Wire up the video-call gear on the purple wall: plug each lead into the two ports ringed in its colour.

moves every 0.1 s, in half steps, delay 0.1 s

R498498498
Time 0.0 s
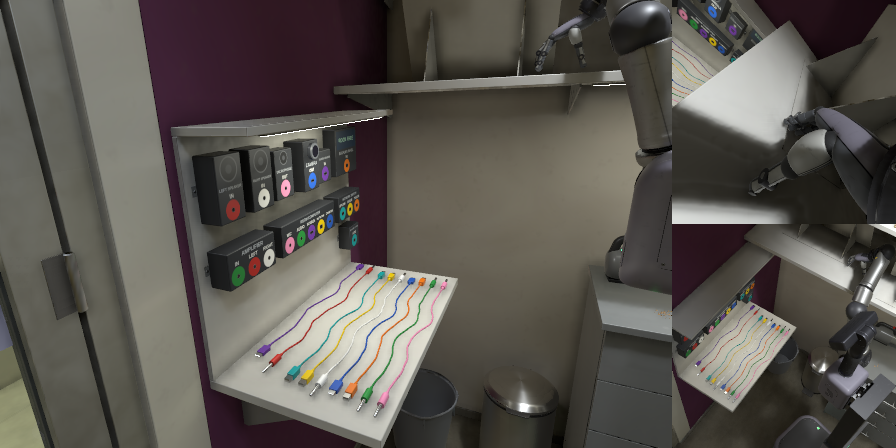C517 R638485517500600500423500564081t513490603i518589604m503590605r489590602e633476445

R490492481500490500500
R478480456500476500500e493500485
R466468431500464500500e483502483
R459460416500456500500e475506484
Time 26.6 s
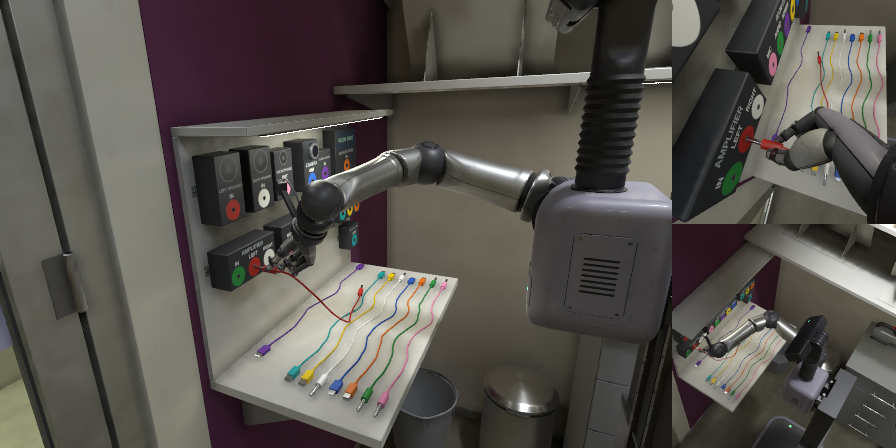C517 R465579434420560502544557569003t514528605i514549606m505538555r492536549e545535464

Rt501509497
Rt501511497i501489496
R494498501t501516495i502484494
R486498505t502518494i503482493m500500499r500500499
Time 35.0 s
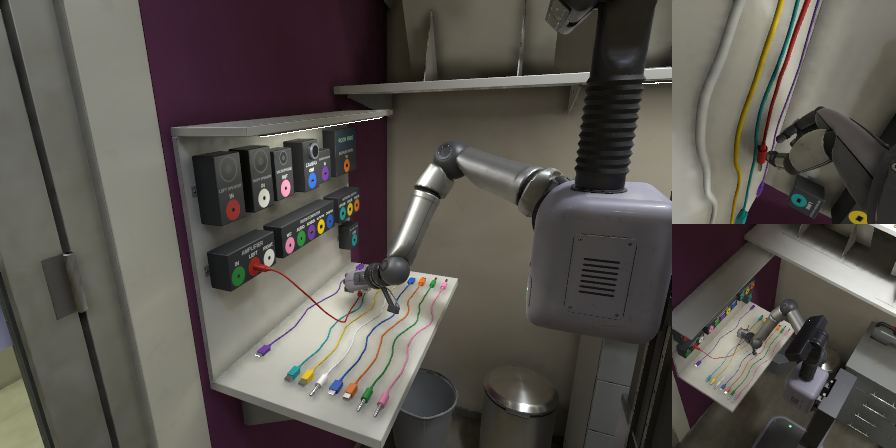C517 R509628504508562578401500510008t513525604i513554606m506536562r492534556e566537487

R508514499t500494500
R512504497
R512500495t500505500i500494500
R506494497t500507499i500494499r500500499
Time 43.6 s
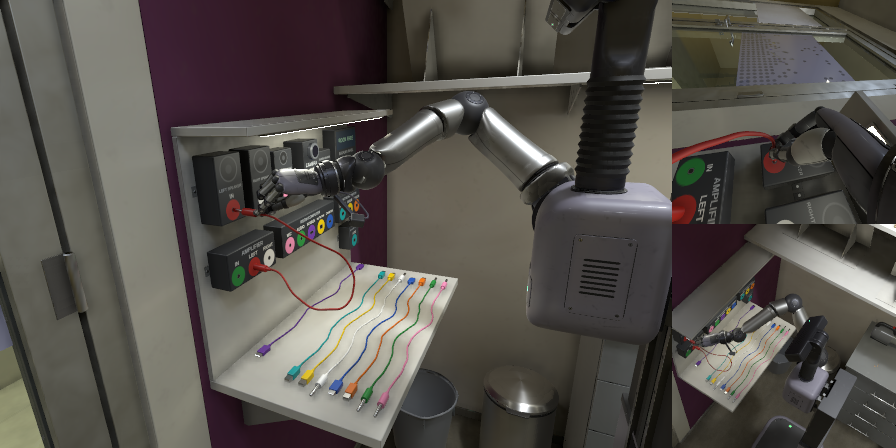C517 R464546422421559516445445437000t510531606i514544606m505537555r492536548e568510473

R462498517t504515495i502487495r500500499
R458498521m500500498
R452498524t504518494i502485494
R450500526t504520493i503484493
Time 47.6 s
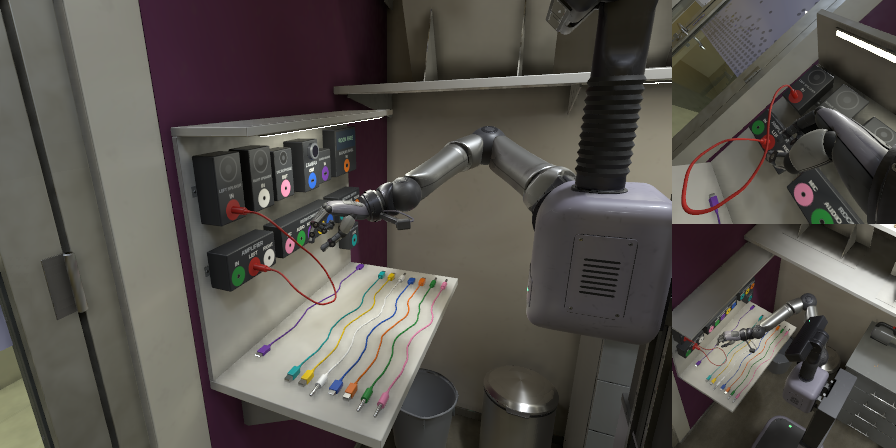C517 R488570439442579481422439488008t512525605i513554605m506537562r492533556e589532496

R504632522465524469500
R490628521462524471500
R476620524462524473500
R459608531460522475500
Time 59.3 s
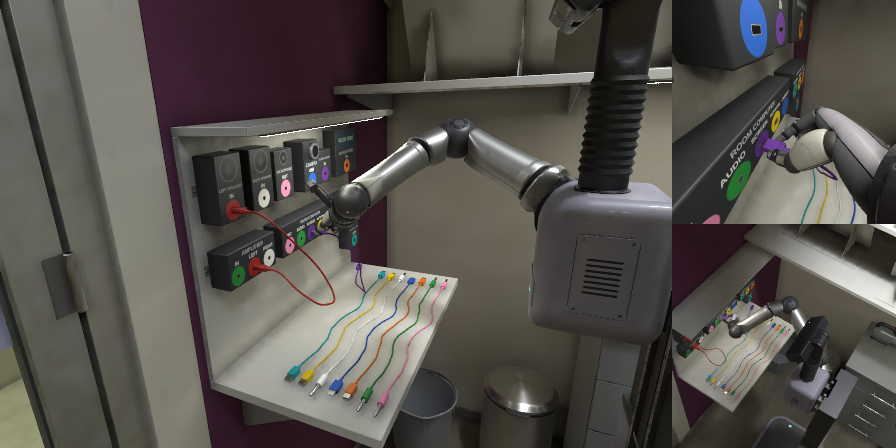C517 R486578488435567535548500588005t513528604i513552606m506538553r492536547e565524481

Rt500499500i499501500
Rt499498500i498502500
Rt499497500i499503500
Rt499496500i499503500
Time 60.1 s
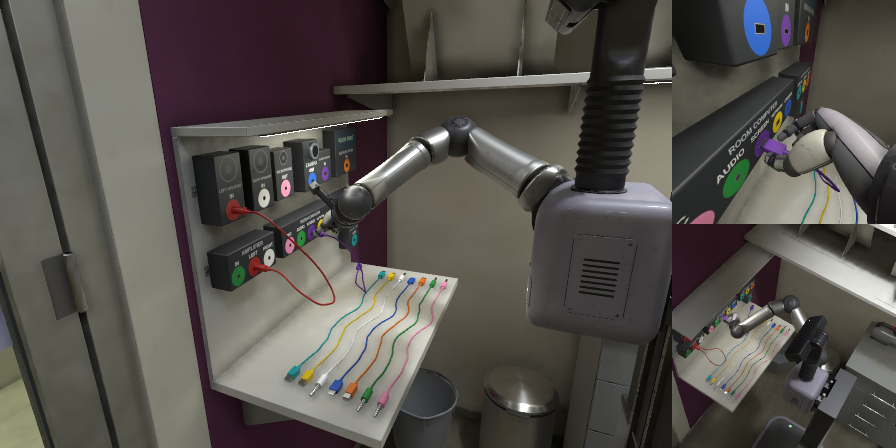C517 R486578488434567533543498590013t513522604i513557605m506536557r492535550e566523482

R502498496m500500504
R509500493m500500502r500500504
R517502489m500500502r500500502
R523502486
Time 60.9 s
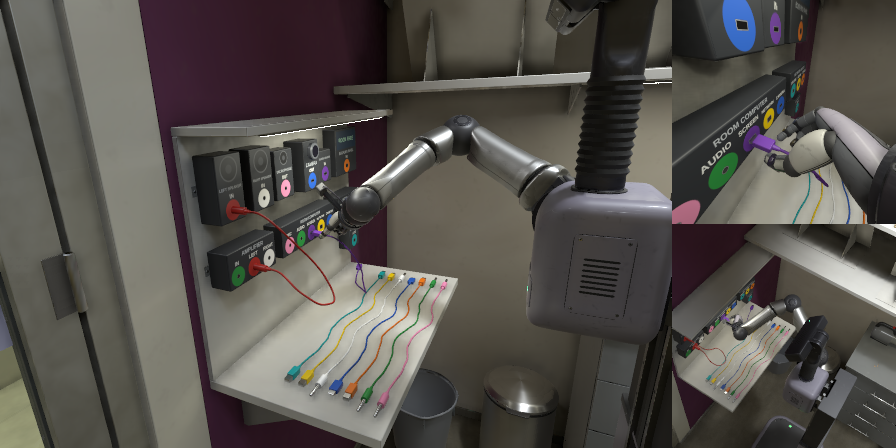C517 R490579486434567533543498590013t513522604i513557605m505536562r492534555e568523483

Rt500503500i500496500
Rt500504500
Ri500495500
Rt500503500i500495500
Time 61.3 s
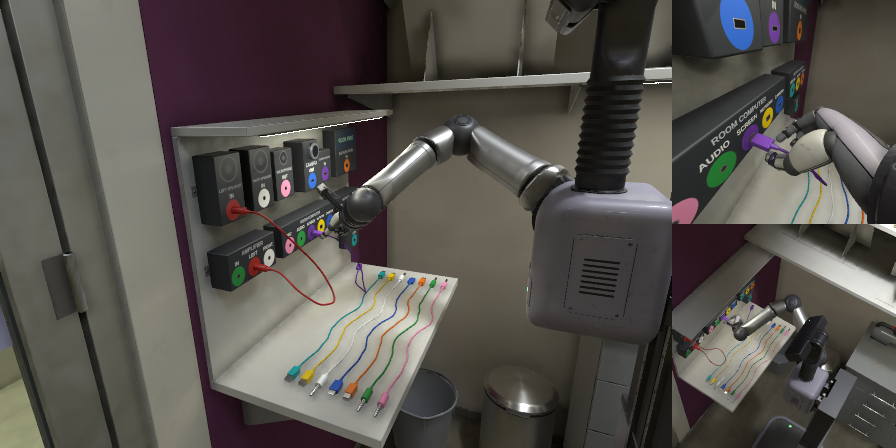C517 R490579486434567533543498590008t513525604i513554605m505536562r492534555e568523483

Rt500503500i500495500
Rt500503500i500495500
Rt500503500i501495500
Rt500503500i501495500
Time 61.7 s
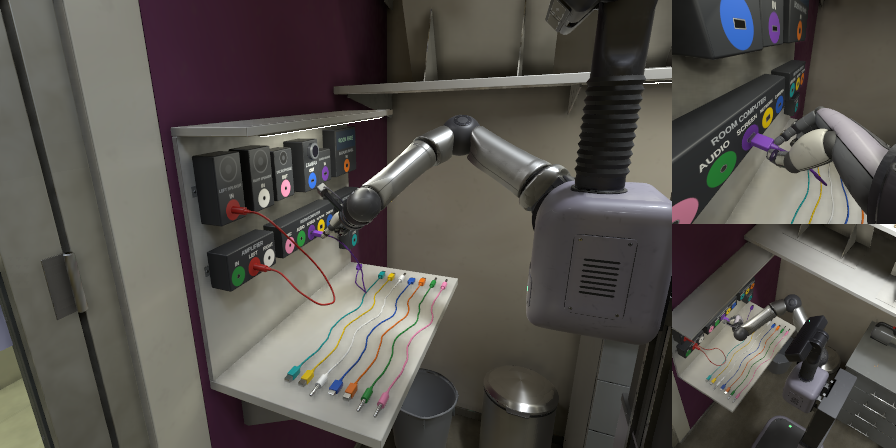C517 R490579486434567533543498590002t513528604i513549606m505536562r492534555e568523483

Rt500503500i501494499
Rt500504500
Ri500499500
Ri501496498
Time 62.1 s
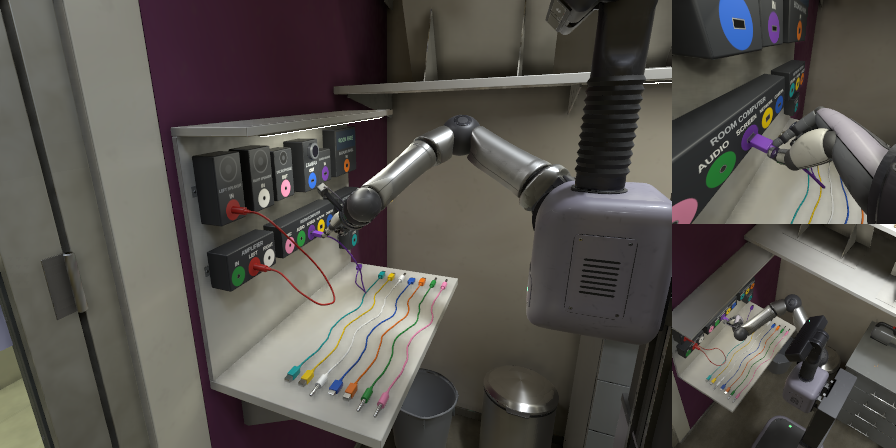C517 R490579486434567533543498590000t513530604i514545606m505536562r492534555e568523483

Rt501509497i502488496m500500498r500500498
Rt501508497i502489496m500500497
Rt501509497i502488496r500500497
R498498498i502488496m500500497
R494498499t500510497i502486495m500500497r500500498
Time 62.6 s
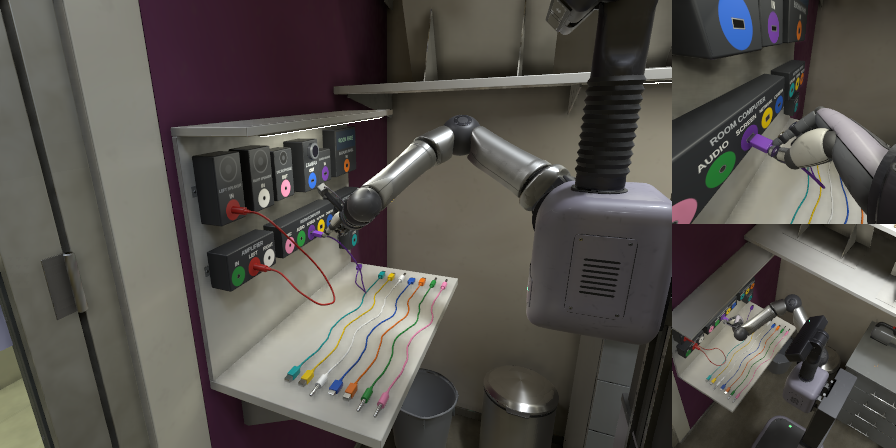C517 R490579486434567533543498590000t514532604i515545606m505537559r492534553e568523483

R484500503t500511496i502485494r500500498
R471504506t501513495i502484493m500500497r500500498
R461506509t501513495i502482493r500500498
R453506512t502514495i503482492m500500498r500501498
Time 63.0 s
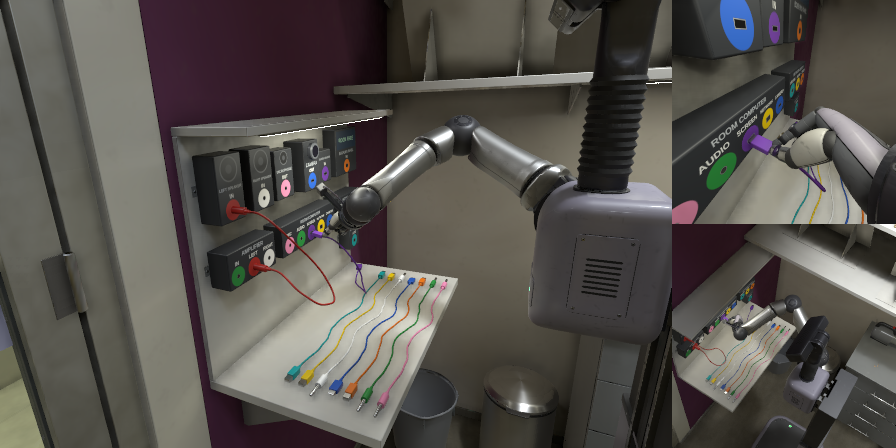C517 R490579486434568534544498590000t512535603i514544606m505537556r492534551e568523482

R455506512t503513495i504481492m500501498
hold
Rt510513495i504480491m500501498r500501498
hold
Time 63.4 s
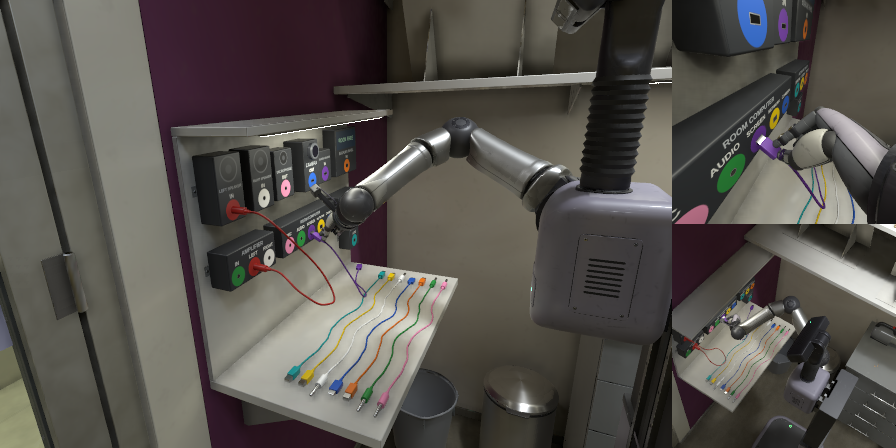C517 R487580487435568533544498590000t500536601i514544606m505538554r492535549e565524481

hold
hold
hold
hold
R486494499
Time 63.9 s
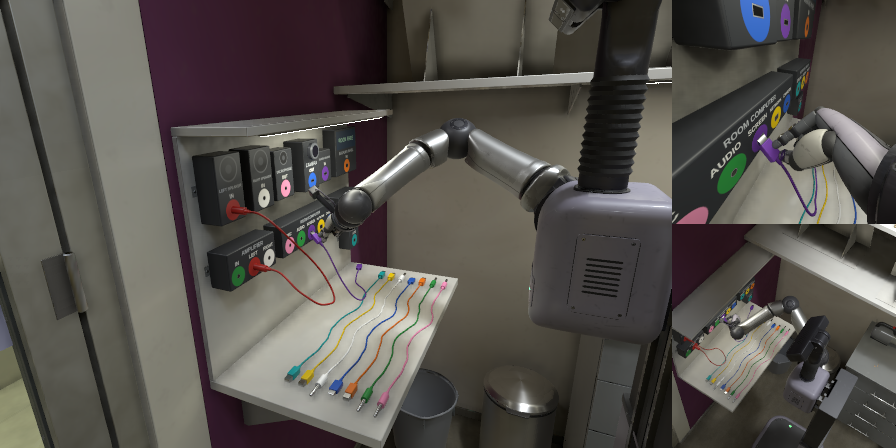C517 R486581488435568533544498590000t499537601i514543605m505538553r492536547e565524481

R492494497
R498494498
R502494498t514512497r500501500
Rt514505500i502491496m500499502r500500501
R498494498t512492503i499508500m500500505r500499504
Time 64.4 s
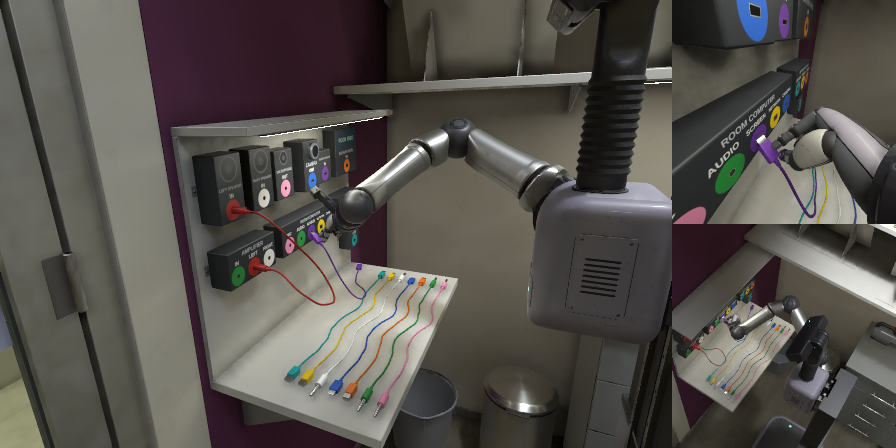C517 R487581488435568533544498590000t500537601i514540605m505538553r492536547e566524482

Rt511482504i498519501m500499509r500498508
Rt512481503i497522501
Rt514485502i499515501
Rt512491500i500506500
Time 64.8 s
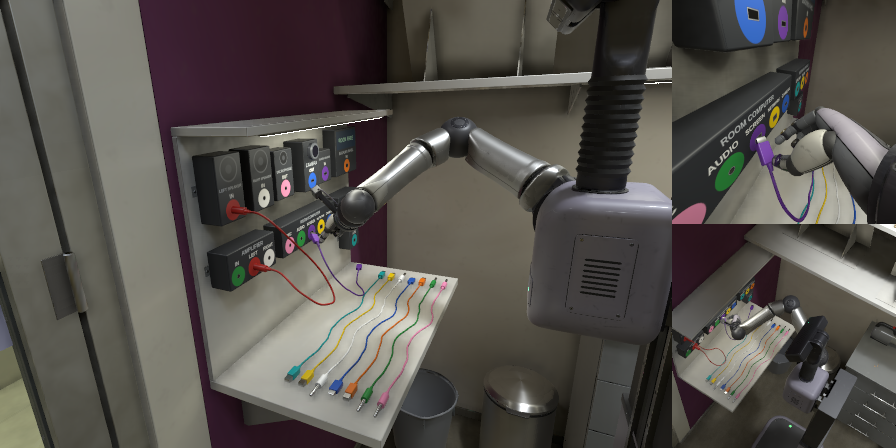C517 R487580487434568533543498590010t506523604i513554605m505537561r492534554e566524482

Rt502498500i500501500
Rt498502500
hold
hold
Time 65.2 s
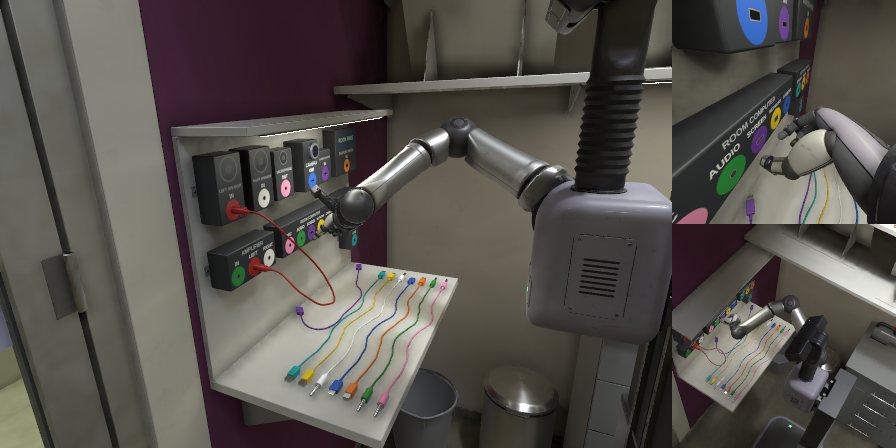C517 R487580488434567533543498590019t515516604i513560605m505537562r492534555e566524482

R521504484t499504500i500497500
R539518469t499505500i500496500e511506511
R535552463498498500500
R515588467496498500500t500504500i500496500
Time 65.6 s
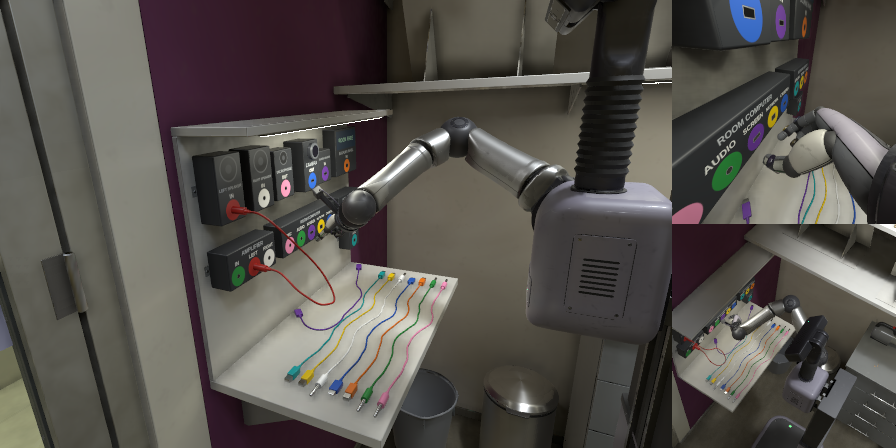C517 R489581487434567533543498590014t513521604i513558605m505537562r492534555e567524483

R486616479498500496500
R463626491501504490500t501508498i501492498m500500499r500500498
R450616502501504490500t500501500i500498500m500500501r500499500
R445596507499504494500t500507498i500493498m500500499r500500499
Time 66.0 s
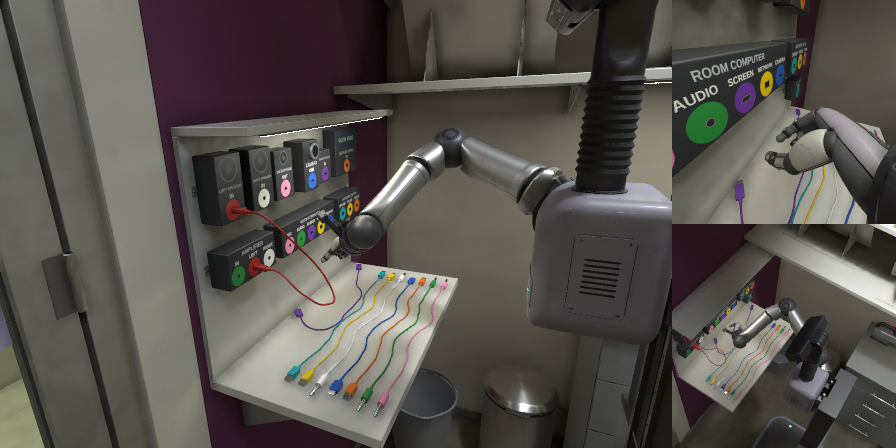C517 R489596483435569532543498590007t513525604i513553605m505537562r492534555e561531481

R459564507t499500500i500501500m500500501r500500501
R476534504498502500500t499498501i499503501
hold
Rt500497501
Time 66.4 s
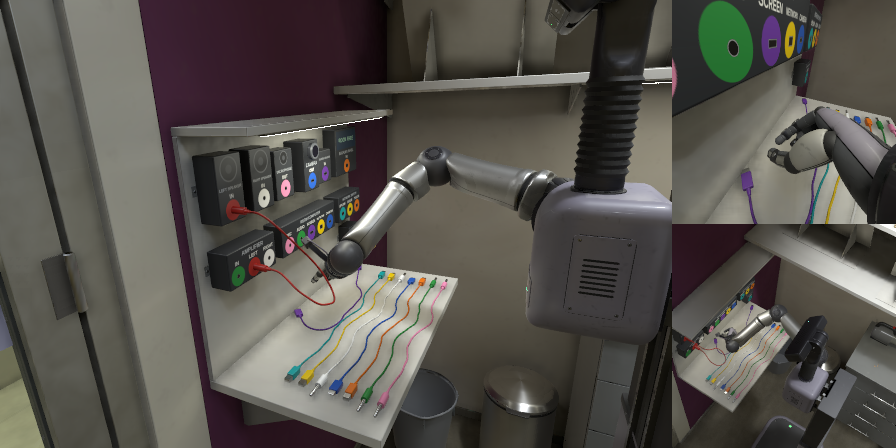C517 R482608484438571533545497589003t513528604i513551604m505536562r492534555e554539477

hold
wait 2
R500498496500496496500
R495500494505486490500
R485504487512472481500
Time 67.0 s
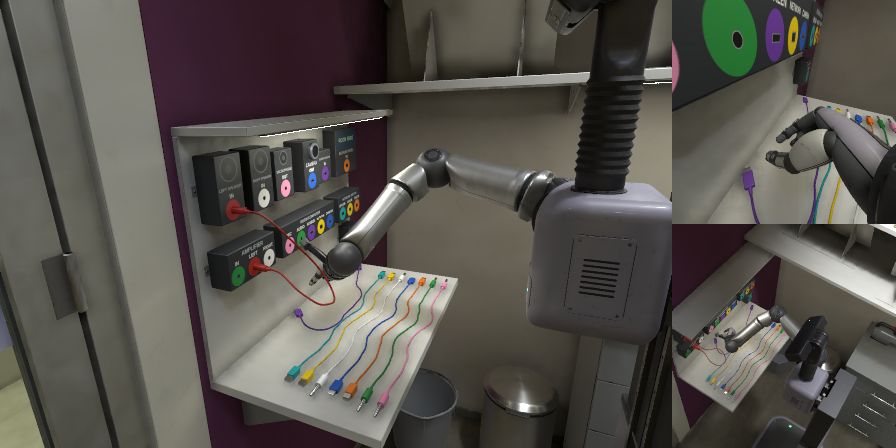C517 R482609484438571533545497589008t513525605i513554605m505537563r492534555e553539477

R476510480519454469500
R468514473528436458500
R463518467537420445500
R463522463548408434500
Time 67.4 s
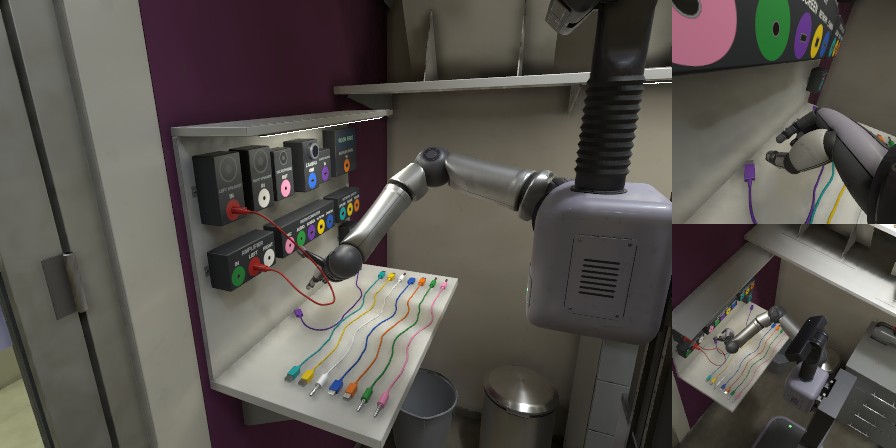C517 R479610482442577527525486596008t513525605i513554605m505537563r492534555e552538475

R465524461561398425500e481480468
R469526461571390418500e481480466
R477526466580386412500e483476464
R482526472586386411500e483476462
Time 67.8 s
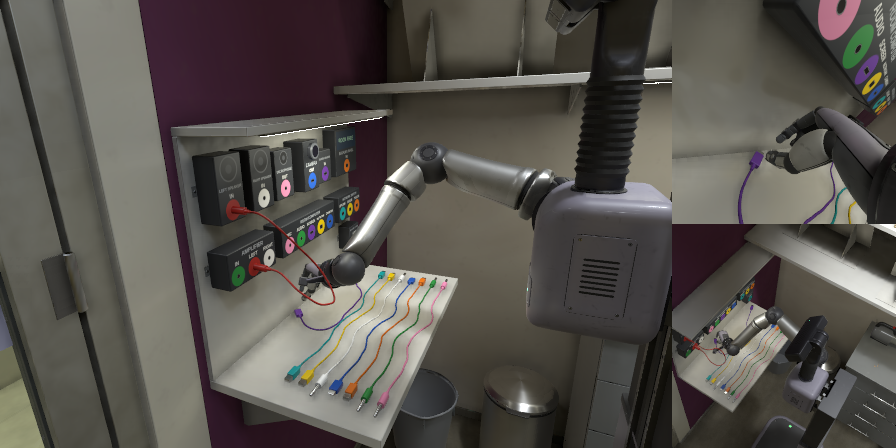C517 R473615476463589527459458581008t513525605i513554605m505537563r492534555e548535469

R490524481592390413500e483476460
R495520488591396419500e485478463
R500516496589404425500e487478465
R502510500580416435500e491480469
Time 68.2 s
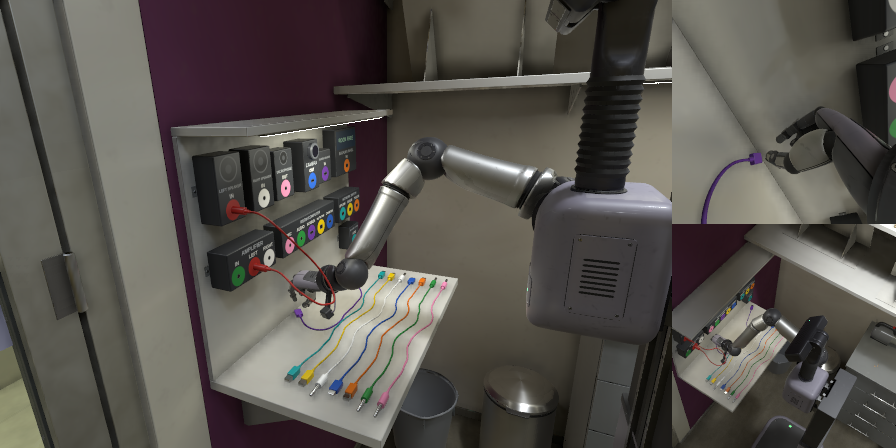C517 R472619474479585549412462529008t513525605i513554605m505537563r492534555e546532464

R504506504569428446500e492482471
R504504504556444457500
R504500502539460471500e495490484
R502500500524478482500
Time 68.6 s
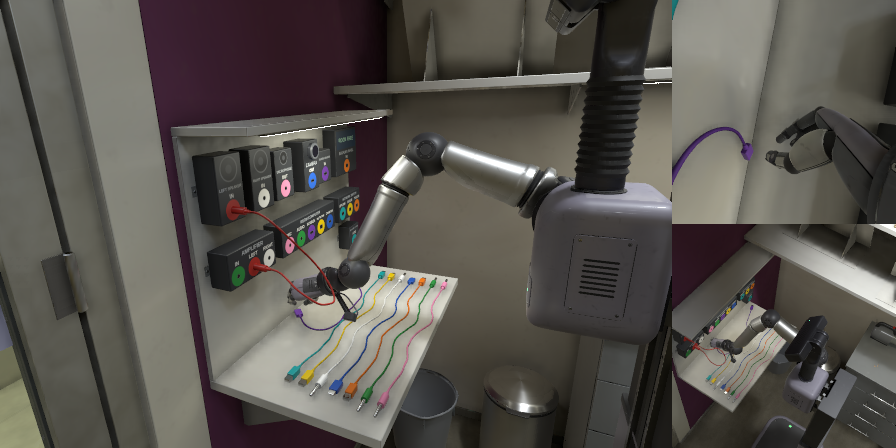C517 R472620475478567571403490479008t513525605i513554605m505537563r492534555e545529460

hold
hold
hold
hold
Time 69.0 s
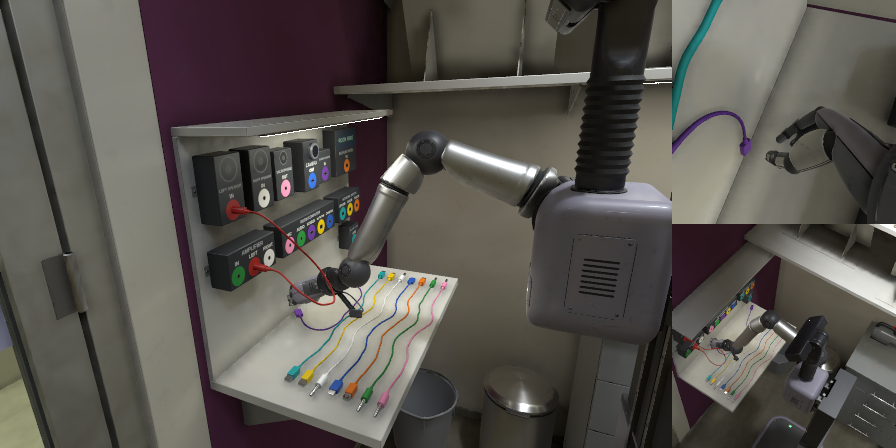C517 R472620475476562575405500469008t513525605i513554605m505537563r492534555e545528458

R497516516t500499500i500501500
R491536531500502502500t500495500i500505500
R488550541
R489552539
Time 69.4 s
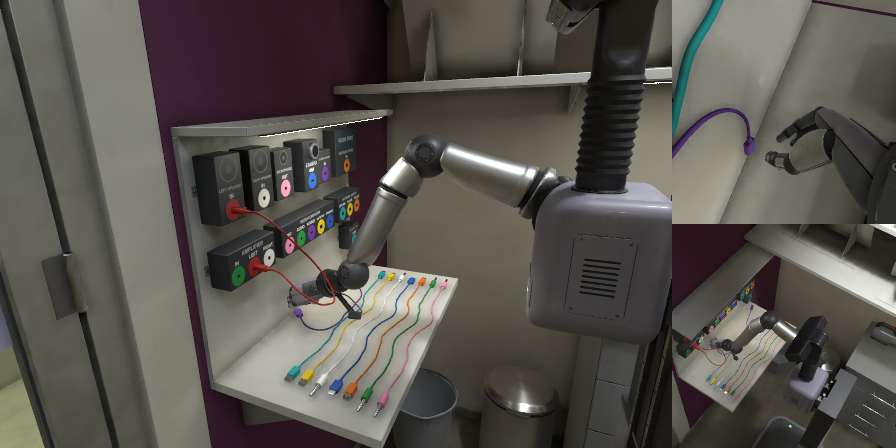C517 R471623478476562575405500470011t512523605i513556605m505537563r492534555e544530459

R491548529
R494542518
R497530510
R500516504
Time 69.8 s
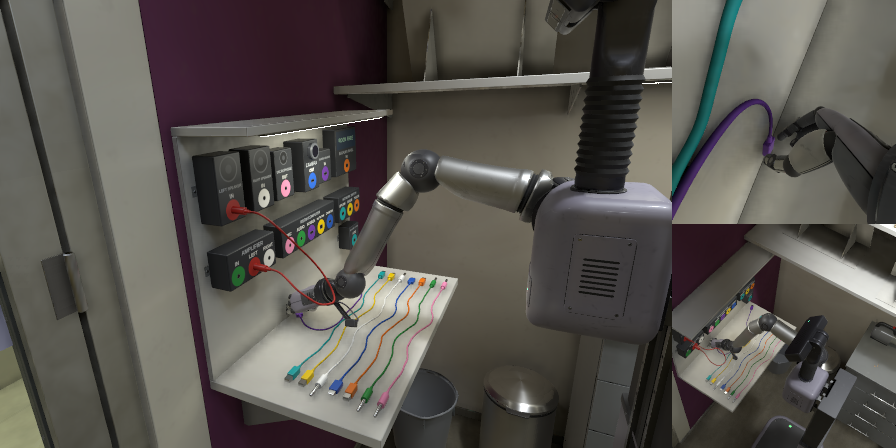C517 R470630483476562575405500470015t512520604i513558605m505537563r492534555e543538461

hold
hold
hold
Rt500506500i500495500
hold
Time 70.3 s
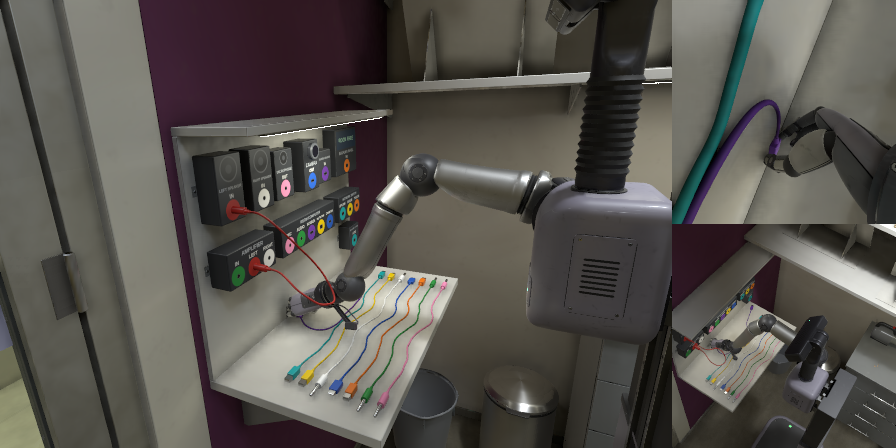C517 R470632483476562575405500470015t512521604i513558605m505537563r492534555e542540461

Ri500494500
Rt500505500i500494500
Rt501500500
Rt501504499i501495499m500500499
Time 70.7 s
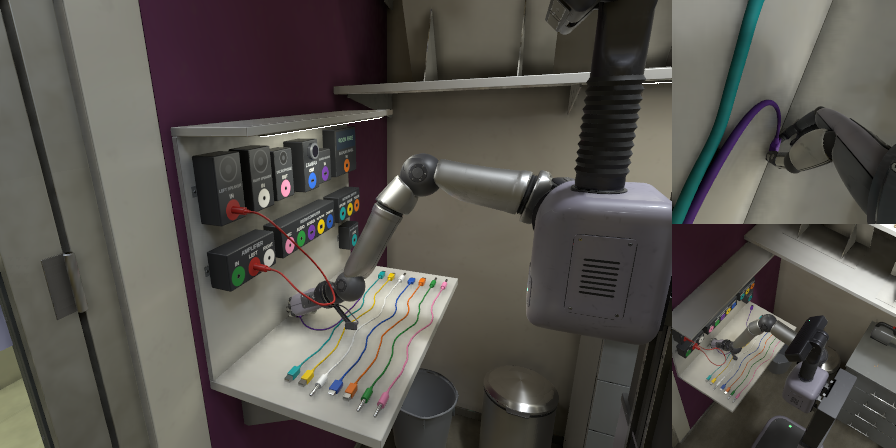C517 R470632483476562575405500470007t512525605i513553606m505537563r492534555e542540461

Rt501509497i501492497m500500497r500500498
Rt501512496i502490496
R500494498t501513496i502489496m500500497r500500497
R500486498t501512497m500500497
R500474498r500500498e508480505
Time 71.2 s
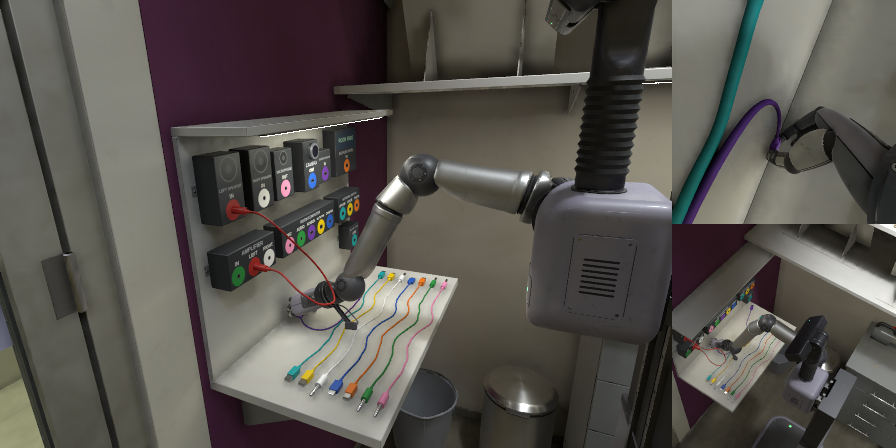C517 R470632483476562575405500470006t512526604i513552605m505537560r492534553e542540461

R502462498t501510497i501490497m500500497r500500498e510470505
R502460498t501506499i501494499r500500498e510468503
Rm500500498r500500498e508474501
Rr500501499
